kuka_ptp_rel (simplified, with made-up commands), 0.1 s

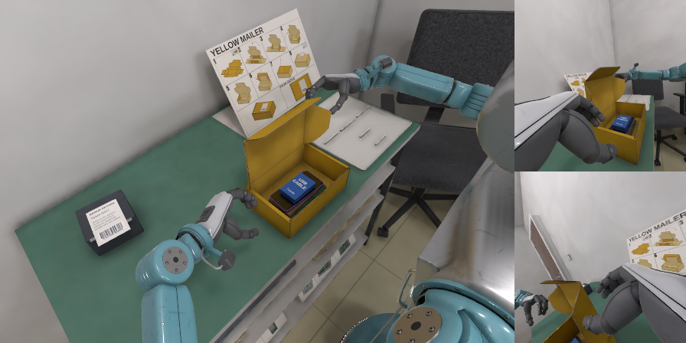R joints 59 54 -41 90 139 -49 0, 564 -174 987, -26 93 -27, 93 32 19, 45, tips 15 17 125, 21 77 125, 4 77 125. L joints 47 66 -29 112 122 -54 -12, 468 189 945, -22 -64 -73, -72 62 -33, 45, tips 15 -17 124, 21 -77 125, 4 -77 125. Torso joints 191. Base. Camera 179 416 1471, 52 -45 -73, -70 -71 -6

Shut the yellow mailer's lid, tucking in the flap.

R: PTP_REL {A1 0.00, A2 -0.02, A3 0.01, A4 -0.07, A5 0.02, A6 -0.05, A7 -0.04}
L: PTP_REL {A1 2.35, A2 -3.27, A3 -1.17, A4 -3.86, A5 0.55, A6 -0.80, A7 2.98}
L: GRIP(45.0)
